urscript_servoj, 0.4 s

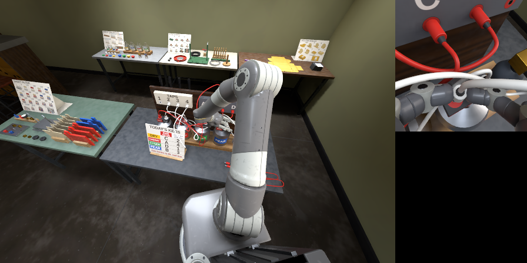R joints 22 39 28 116 -115 63 -157, 646 -158 1032, 39 -62 -68, -80 -60 9, 11, tips 0 -20 158, 30 102 173, 0 14 159, -30 99 174. Torso joints 865. Base. Camera 15 142 1729, 62 -12 -77, -19 -98 0
servoj([0.3865, 0.6733, 0.4942, 2.0270, -2.0058, 1.1044, -2.7381])
rq_move(236)
set_thumb([0.000, -0.020, 0.158])
set_index([0.030, 0.102, 0.173])
set_middle([0.000, 0.014, 0.159])
set_ring([-0.030, 0.099, 0.174])
set_torso([0.865])
set_base([0.000, 0.000, 0.0000])

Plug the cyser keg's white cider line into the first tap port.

servoj([0.3964, 0.6520, 0.5009, 2.0252, -1.9797, 1.0946, -2.7536])
rq_move(255)
set_thumb([0.000, -0.005, 0.150])
set_index([0.030, 0.099, 0.175])
set_middle([0.000, -0.007, 0.146])
set_ring([-0.030, 0.094, 0.176])
